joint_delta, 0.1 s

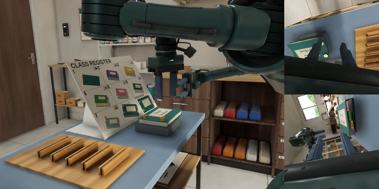R joints 56 44 -74 80 -24 63 -11, 465 -71 117, -16 98 -12, 2 -12 -99, 45. L joints 100 54 -95 131 -83 88 -112, 335 181 163, 1 -1 -100, 16 99 -1, 45. Torso joints 405. Base. Camera -121 743 322, 69 -69 -22, -71 -70 -3

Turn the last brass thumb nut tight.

R500500500499500500500500 L508509498508510504499500 B500500500
